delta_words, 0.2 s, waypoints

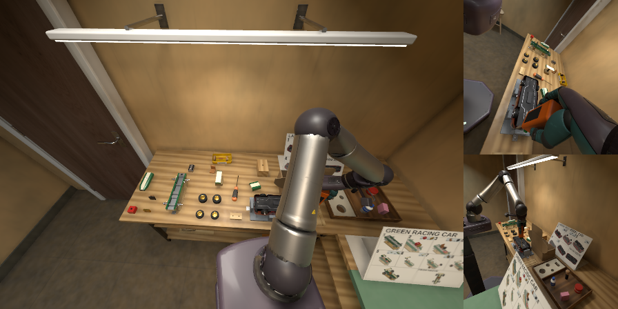R 395 645 337, 2 100 -1, -93 2 38, 36, tips 15 20 124, 22 71 126, 4 71 125, -12 69 122, -28 103 103. Base. Camera 926, 0 73 68, 100 0 0

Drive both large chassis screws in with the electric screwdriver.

R left 20 down 1 away 50 tipaway 1 cw 2 close 15t501533490i499481494m500491497r500494499l500500500 B499500500
